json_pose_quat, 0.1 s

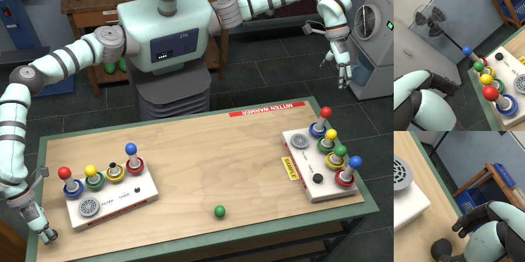R 605 -564 910, 0 0 -100, 99 15 0, 37, tips 13 15 104, 20 64 106, 5 64 105. L 553 360 1112, 0 0 -100, -100 0 0, 81, tips 13 10 103, 18 -89 104, 3 -90 105. Base. Camera 1092 -322 1806, -57 24 -79, 39 92 0
{"right": {"position": [0.605, -0.564, 0.910], "rotation": [0.001, 0.651, 0.759, 0.001], "gripper": 0.037, "thumb": [0.013, 0.015, 0.104], "index": [0.020, 0.064, 0.106], "middle": [0.005, 0.064, 0.105]}, "left": {"position": [0.553, 0.360, 1.112], "rotation": [0.000, 0.707, -0.707, -0.001], "gripper": 0.081, "thumb": [0.013, 0.010, 0.103], "index": [0.018, -0.089, 0.104], "middle": [0.003, -0.090, 0.105]}, "base": [0.000, 0.000, 0.000]}

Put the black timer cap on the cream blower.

{"right": {"position": [0.603, -0.564, 0.897], "gripper": 0.031, "thumb": [0.013, 0.019, 0.105], "index": [0.020, 0.060, 0.106], "middle": [0.005, 0.060, 0.105]}, "left": {"rotation": [0.000, 0.707, -0.707, 0.000]}}
